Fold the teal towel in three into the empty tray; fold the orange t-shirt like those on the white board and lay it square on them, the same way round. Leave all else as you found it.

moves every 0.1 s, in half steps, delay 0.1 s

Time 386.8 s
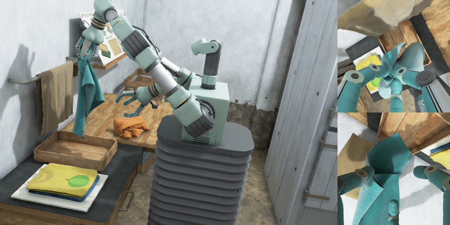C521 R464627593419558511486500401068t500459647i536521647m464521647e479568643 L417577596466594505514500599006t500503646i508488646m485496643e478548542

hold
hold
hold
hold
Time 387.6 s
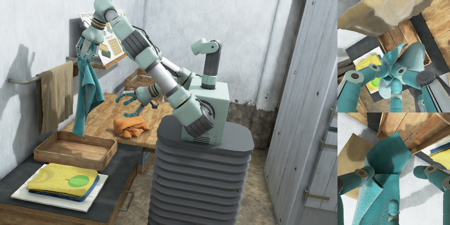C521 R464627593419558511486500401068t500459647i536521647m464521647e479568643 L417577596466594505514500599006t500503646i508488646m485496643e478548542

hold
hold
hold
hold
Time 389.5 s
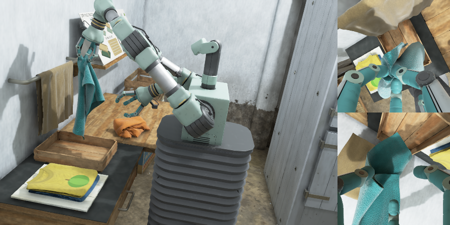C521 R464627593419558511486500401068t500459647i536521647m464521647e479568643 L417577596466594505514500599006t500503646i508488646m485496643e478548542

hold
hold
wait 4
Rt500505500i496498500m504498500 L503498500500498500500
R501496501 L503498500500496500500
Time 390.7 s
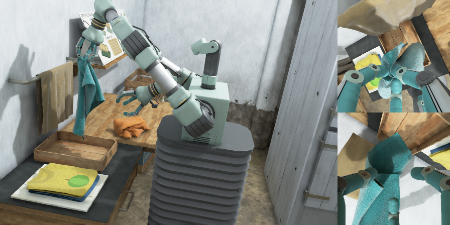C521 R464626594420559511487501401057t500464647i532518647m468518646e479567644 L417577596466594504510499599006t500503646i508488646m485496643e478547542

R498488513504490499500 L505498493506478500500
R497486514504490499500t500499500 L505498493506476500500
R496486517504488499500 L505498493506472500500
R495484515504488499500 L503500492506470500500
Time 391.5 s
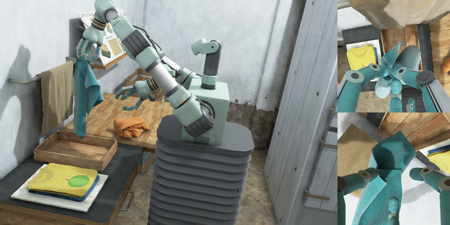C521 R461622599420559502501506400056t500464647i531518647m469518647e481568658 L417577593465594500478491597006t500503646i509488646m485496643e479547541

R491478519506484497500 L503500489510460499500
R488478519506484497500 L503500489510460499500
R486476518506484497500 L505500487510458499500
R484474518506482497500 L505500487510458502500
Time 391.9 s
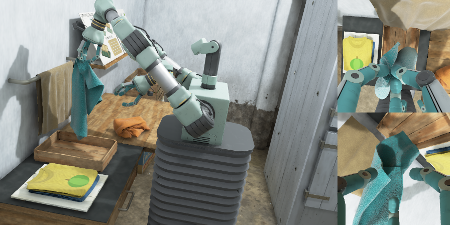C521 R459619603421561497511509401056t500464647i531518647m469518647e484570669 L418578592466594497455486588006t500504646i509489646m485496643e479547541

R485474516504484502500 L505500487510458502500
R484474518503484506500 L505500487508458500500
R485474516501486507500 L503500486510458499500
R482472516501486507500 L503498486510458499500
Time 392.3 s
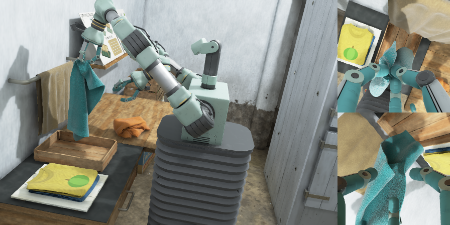C521 R455614606421561489523512403056t500464647i531518647m469518647e489574681 L418578589467594493431481570006t500504646i509489646m485495643e479547541

R481472515500486508500 L502500487510460499500e493514507
R481472515500486508500 L503500489508462500500
R480474513500486508500 L503500489508462500500
R480474513501486507500 L503498489508464500500
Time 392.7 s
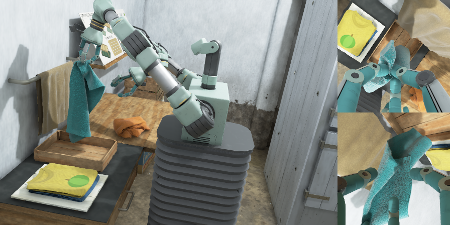C521 R452610609420557483530513405056t500464647i531518647m469518647e492577687 L418578588469595492418478552006t500504646i510489646m485495643e478548542

R481476512501488507500 L505498487508466500500
R483474511501488507500 L505500487508468500500
R483476508501490507500 L505500487507470502500
R484478506500490506500 L503500489506472500500
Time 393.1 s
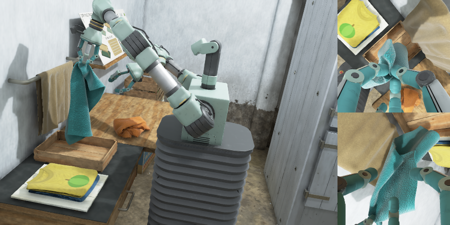C521 R448605611419554477536515408056t500464647i531518647m469518647e495580694 L418579586471595490408475532006t500504646i510489646m486495643e478548542

R484480506500492506500 L503500492506476500500
R486482505500492506500 L503498492506478500500
R488486505 L503498492506482500500
R491488502500494503500 L503498492503484500500
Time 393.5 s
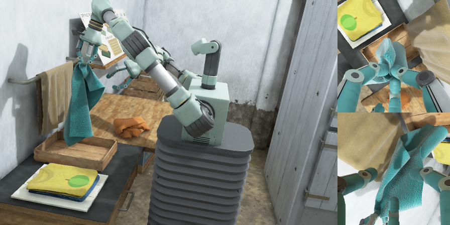C521 R445602613419551472541517410056t500464647i531518647m469518647e497583697 L418579585473595489405474516006t500504646i510489646m486495643e478548542

R494490500 L503498494503490500500
R499492499 L504498496503494500500
R501494499
L503498494500498500500
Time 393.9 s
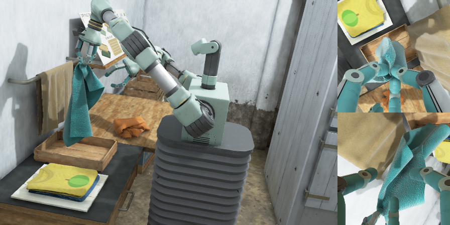C521 R443601613419550470543517411056t500464647i531518647m469518647e498585698 L418579584473596489404474508006t500504646i510489646m486494643e478548542

hold
L503498497
hold
hold
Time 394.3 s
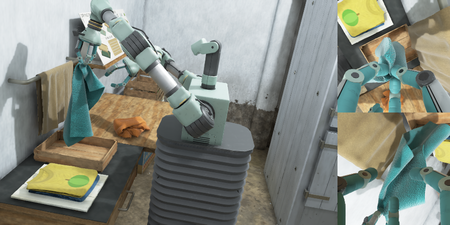C521 R443600613419550470543517411056t500464647i531518647m469518647e498585699 L418579584474596488404474507006t500504646i510489646m486494643e478548542

hold
R502498496 L503498494
R503498494
hold
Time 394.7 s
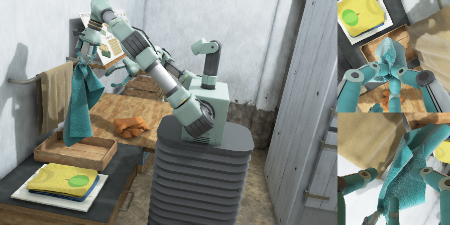C521 R443600613419550470543517411056t500464647i531518647m469518647e498584698 L418579584474596488404474507006t500504646i510489646m486494643e478548542

hold
R502496496
hold
hold
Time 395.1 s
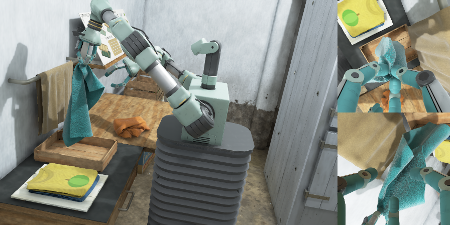C521 R443600613419550470543517411056t500464647i531518647m469518647e498584698 L418579584474596488404474507006t500504646i510489646m486494643e478548542

hold
hold
hold
hold
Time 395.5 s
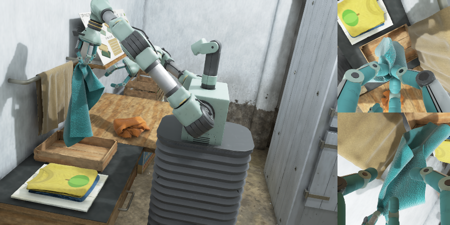C521 R443600613419550470543517411056t500464647i531518647m469518647e498584698 L418579584474596488404474507006t500504646i510489646m486494643e478548542

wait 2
R500502494t500505500i496498500m504497500
R498510491
R492520485t500502500i499499500m501499500
R490528480t500506498i492496498m507496498
R487536474t500502500i498499500m502499500
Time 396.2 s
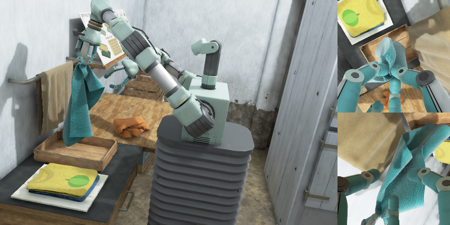C521 R441604611419550470543517411046t500469646i527516646m473515646e496586697 L418579584474596488404474507006t500504646i510489646m486494643e478548542

R484540471t500505499i495497499m506497499
R481542471t500499501i502501501m499501501
R481542471
R484540474
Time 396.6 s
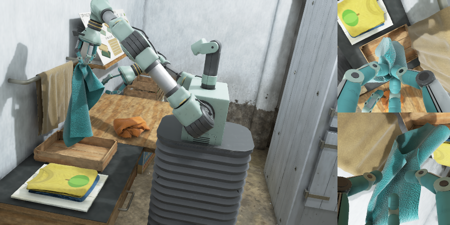C521 R438610607419550470543517411041t500471646i524514646m476514646e492589694 L418579584474596488404474507006t500504646i510489646m486494643e478548542

R487536477e479524484
R491526481e485516487
R495516486
R498508491
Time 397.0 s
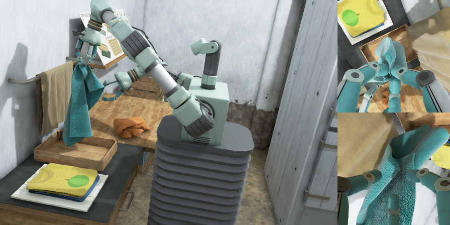C521 R436617603419550470543517411044t500470647i526515647m475515647e488593690 L418579584474596488404474507006t500504646i510489646m486494643e478548542

hold
hold
hold
R503496494499500501500t500496500i503502500m496502500
R502494493496502498500t500492500i507504500m493504500
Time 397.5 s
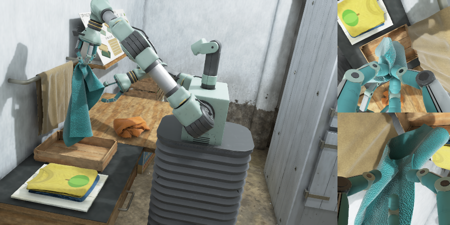C521 R435618603419550470543517411044t500470647i526515647m474515647e487594689 L418579584474596488404474507006t500504646i510489646m486494643e478548542

R502494490493506498500
R499494487492508497500
R499496484489510497500m498501500
R495494483487510495500
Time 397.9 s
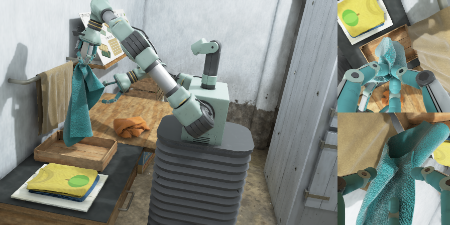C521 R435617601418550471540512409059t500462647i533519647m468518647e485594687 L418579584474596488404474507006t500504646i510489646m486494643e478548542

R491496484486512494500
R488494484485512492500
R485496487483514494500
R484494488483514494500
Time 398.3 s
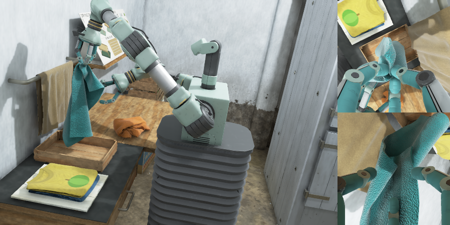C521 R433617599418551472534503406060t500462647i533519647m467519647e484595684 L418579584474596488404474507006t500504646i510489646m486494643e478548542

R481496491483514494500
R478496493483514494500
R475498496487510495500
R470498497
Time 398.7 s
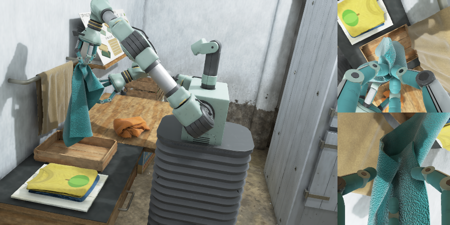C521 R428617597418551474524491404060t500462647i533519647m467519647e481597681 L418579584474596488404474507006t500504646i510489646m486494643e478548542

R466500498
R463502498e496512496
R465502500
R467500500
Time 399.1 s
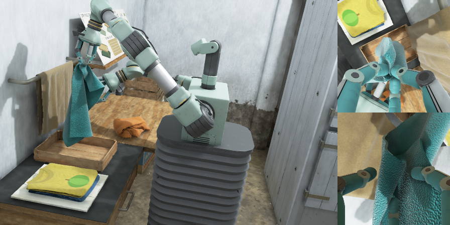C521 R421617597418552474524490403060t500462647i533519647m467519647e480599680 L418579584474596488404474507006t500504646i510489646m486494643e478548542

R473500500
R479498498
hold
R497498497
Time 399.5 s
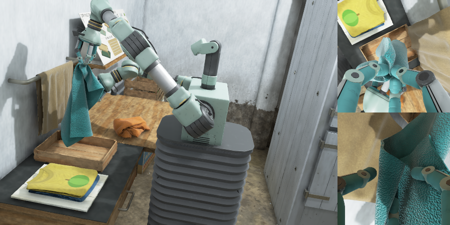C521 R417618598418551474524490403060t500462647i533519647m467519647e480600680 L418579584474596488404474507006t500504646i510489646m486494643e478548542

hold
hold
hold
hold
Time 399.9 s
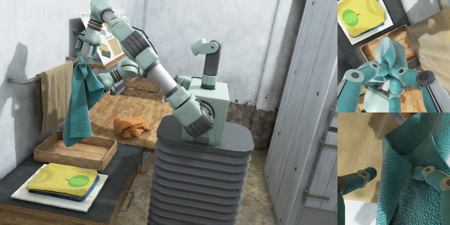C521 R417618597418551474524490403060t500462647i533519647m467519647e480601679 L418579584474596488404474507006t500504646i510489646m486494643e478548542

hold
hold
hold
hold
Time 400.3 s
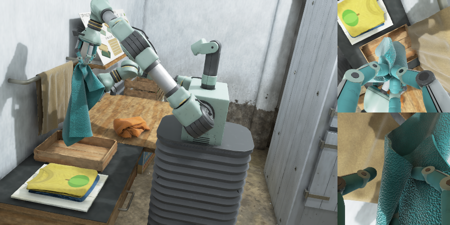C521 R417618597418551474524490403060t500462647i533519647m467519647e480601679 L418579584474596488404474507006t500504646i510489646m486494643e478548542

hold
hold
hold
hold
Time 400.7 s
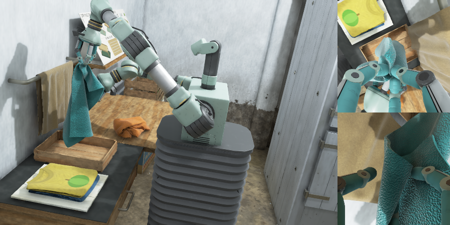C521 R417618597418551474524490403060t500462647i533519647m467519647e480601679 L418579584474596488404474507006t500504646i510489646m486494643e478548542

hold
hold
hold
hold
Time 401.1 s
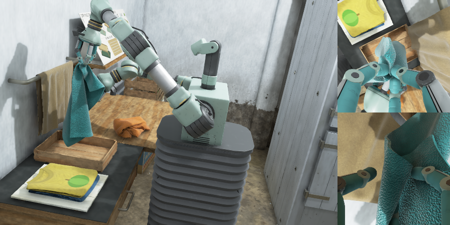C521 R417618597418551474524490403060t500462647i533519647m467519647e480601679 L418579584474596488404474507006t500504646i510489646m486494643e478548542

hold
hold
hold
hold
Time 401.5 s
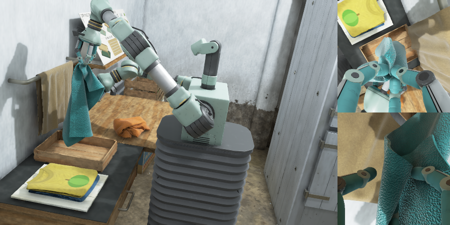C521 R417618597418551474524490403060t500462647i533519647m467519647e480601679 L418579584474596488404474507006t500504646i510489646m486494643e478548542

hold
hold
hold
hold
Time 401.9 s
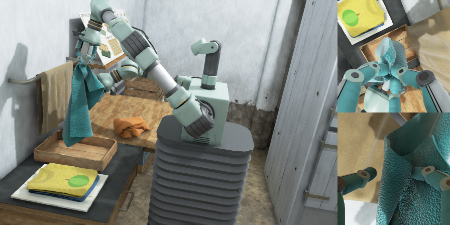C521 R417618597418551474524490403060t500462647i533519647m467519647e480601679 L418579584474596488404474507006t500504646i510489646m486494643e478548542

hold
hold
hold
hold
hold
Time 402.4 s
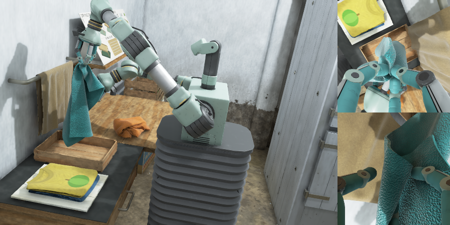C521 R417618597418551474524490403060t500462647i533519647m467519647e480601679 L418579584474596488404474507006t500504646i510489646m486494643e478548542

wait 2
Rt500505500i496498500m504498500
Ri495497500
R504496499t500505500m504498500
Rt500505500i495497500m504497500
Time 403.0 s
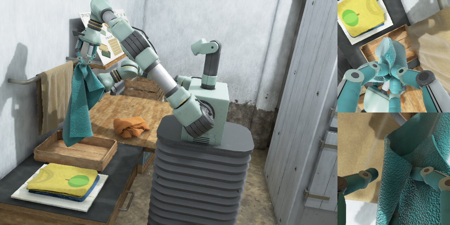C521 R417618597418551474524490403052t500467647i529517647m470517647e480601679 L418579584474596488404474507006t500504646i510489646m486494643e478548542

Rt500505500i496497500m504497500
Rt500505500i495497500m504497500
Rt500505500i495497500m505498500
Rt500505500i495497500m505498500
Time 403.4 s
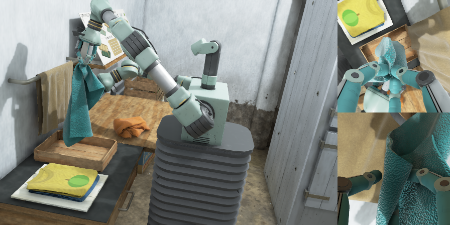C521 R417618597418551474524490403040t500473647i524514647m475514647e480601679 L418579584474596488404474507006t500504646i510489646m486494643e478548542

Rt500505500i495497500m505498500
Rt500505500i495497500m504497500
Rt500505500i495497500m504497500
Rt500505500i495497500m504497500
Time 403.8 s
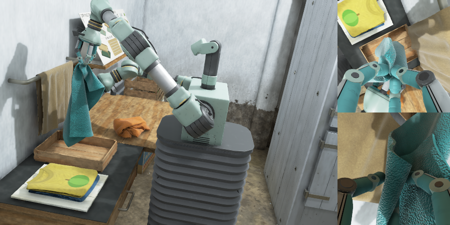C521 R417618597418551474524490403027t500479647i518511647m480511647e480601680 L418579584474596488404474507006t500504646i510489646m486494643e478548542

Rt500505500i495497500m505497500
Rt500505500i495497500m505498500
Rt500505500i495497500m505497500
Rt500505500i495497500m505497500
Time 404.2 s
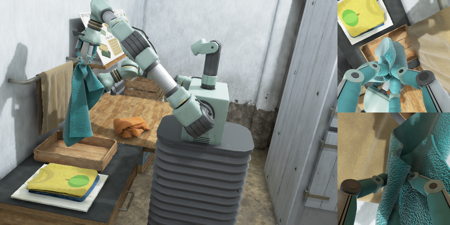C521 R417618597418551474524490403015t500485647i513507647m486508647e480601680 L418579584474596488404474507006t500504646i510489646m486494643e478548542

Rt500505500i495497500m505497500
Rt500506499i494497499m505497499
Rt500507499i493496499m506497499
Rt500506499i493495498m506496499
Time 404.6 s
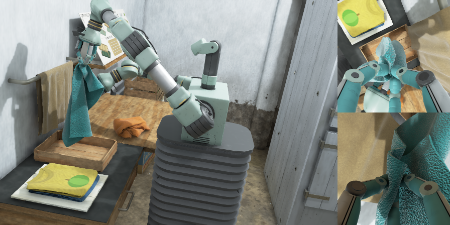C521 R417618597418551474524490403008t500488648i510506648m489506648e480601680 L418579584474596488404474507006t500504646i510489646m486494643e478548542

Rt500502499i497497498m506496499
Rt500509496i490493494m508495495
Rt500520489i477486484m521488485
Rt500528482i467480473m530482474
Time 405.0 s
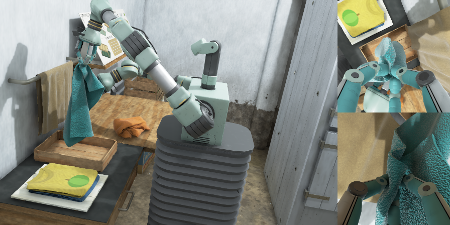C521 R417618597418551474524490403006t500489648i509506649m491506648e480601679 L418579584474596488404474507006t500504646i510489646m486494643e478548542

Rt500530480i464478468m533480471
Rm532480471
R503498500
R504498499
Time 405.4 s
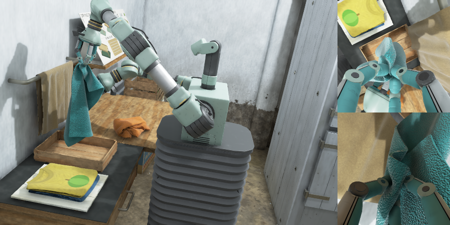C521 R417618597418551474524490403003t500491648i508506648m493507647e480601679 L418579584474596488404474507006t500504646i510489646m486494643e478548542

hold
R504498499
R504498499
R506498500
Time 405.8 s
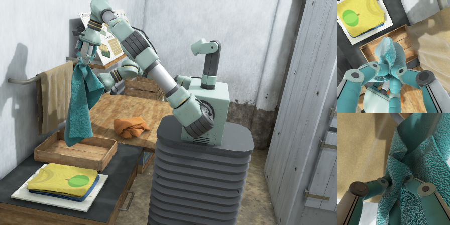C521 R417618597418551474524490403003t500491648i508506648m494507647e480601680 L418579584474596488404474507006t500504646i510489646m486494643e478548542

hold
hold
R504496499
hold
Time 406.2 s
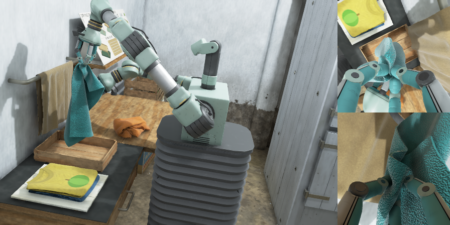C521 R418618598418551474524490403003t500491648i508506648m494507647e480601680 L418579584474596488404474507006t500504646i510489646m486494643e478548542

hold
R504498499
hold
R506498500
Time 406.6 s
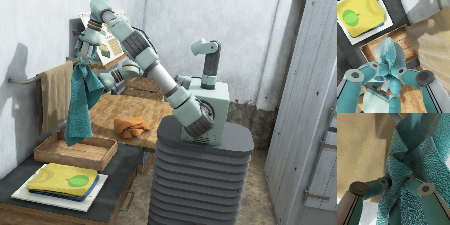C521 R418618598418551474524490403003t500491648i508506648m494507647e480601680 L418579584474596488404474507006t500504646i510489646m486494643e478548542

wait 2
R504496499
hold
R506498497
R504498499
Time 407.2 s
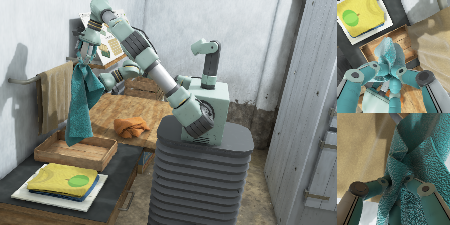C521 R418618598418551474524490403003t500491648i508506648m494507647e480600680 L418579584474596488404474507006t500504646i510489646m486494643e478548542

hold
hold
hold
hold
hold
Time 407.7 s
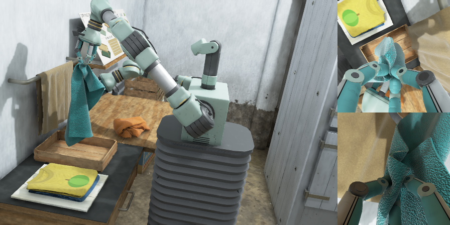C521 R419618598418551474524490403003t500491648i508506648m494507647e480600680 L418579584474596488404474507006t500504646i510489646m486494643e478548542

R503498500
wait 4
R506496497 L503498497500504500500
R509496498501502499500 L503498497500506500500
R513494496502502496500 L501498499499510501500
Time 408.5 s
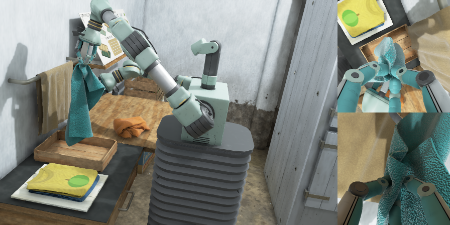C521 R419618598418552474524490403003t500491648i508506648m494507647e480600680 L418579584474596489404474509006t500504646i510489646m486495643e478548541

R516494496502502496500 L500498500499512501500
R519490494502502496500 L500498500499516501500
R522490494503504494500 L499498501497518500500
R523490493503504494500 L499498501497522500500
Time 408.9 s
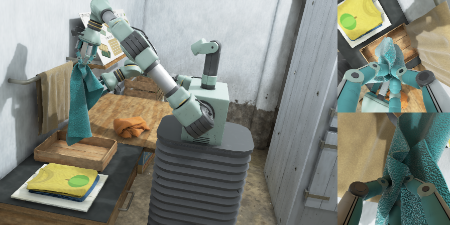C521 R421617598419554476522490403003t500491648i508506648m494507647e480598680 L417579584472596490405474516006t500504646i510489646m486495643e478548541

R523490493505504493500 L497498503496524501500
R524490494505504493500 L497498503496526501500
R526488493505506493500 L497498503496528501500
R527488491505506493500 L496498504497528500500
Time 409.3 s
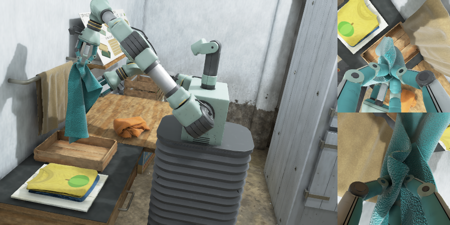C521 R425616597421558480519492402003t500491648i508506648m494507647e480594677 L416579585471595491408475531006t500504646i510489646m486495643e478548541

R529486490506506492500 L496498504496530501500
R527486488505506490500 L494498505494534500500
R527486488505508487500 L493500504493536501500
R526486487503510486500 L491502505491538502500
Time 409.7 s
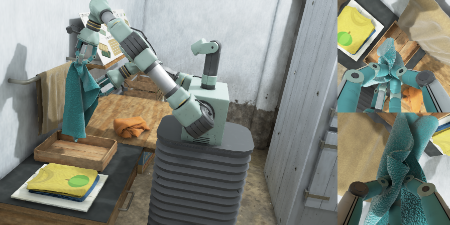C521 R431614595424563485514494401003t500491648i508506648m494507647e479586673 L414579586469595495418476552006t500504646i509489646m486495643e477549541

R526486487505510485500 L490506507491540502500
R528486486505510482500 L490508507491542502500
R528486486505510482500 L488510508491542502500
R525484486505510482500 L490512507490542504500
